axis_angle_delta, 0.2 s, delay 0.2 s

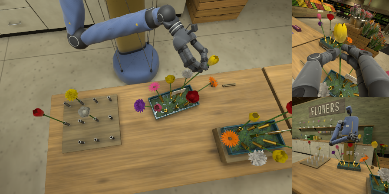R 776 125 1133, 90 32 -31, 38 -91 17, 0, tips 0 -11 176, 15 9 179, -15 11 178. Base. Camera 1036 -212 1711, -33 10 -94, 32 95 -1

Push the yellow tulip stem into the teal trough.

position: 5.3 3.7 -5.8; rotation: -0.28 -0.04 -0.96 7.4; thumb: 0.0 1.4 -0.7; index: 0.0 -1.2 -0.5; middle: 0.0 -1.1 -0.5
base: 0.0 0.0 0.0
